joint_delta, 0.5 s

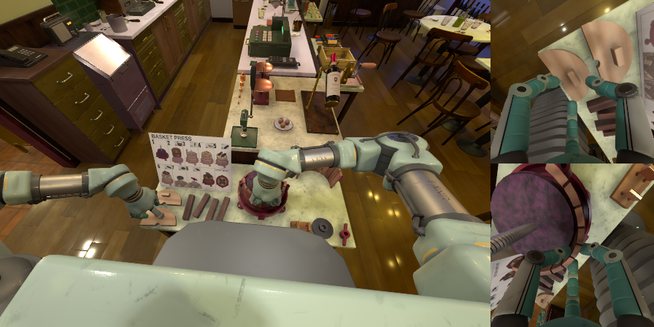R joints 72 19 -99 119 -150 105 68, 369 -34 805, 8 -1 -100, -100 -2 -8, 18, tips 0 -11 146, 16 12 147, -16 11 147. L joints 64 73 -107 119 -139 68 42, 309 383 726, 0 -1 -100, 100 8 0, 47, tips 0 32 147, 27 -16 146, -27 -16 146. Torso joints 364. Base. Head 5 54. Camera 98 9 1388, 58 5 -81, 9 -100 0

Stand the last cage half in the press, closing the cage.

R527639529604528514511523t500483501i508503500m492503500 L500500500501499501501501t500500500i500500500m500500500 B500500500
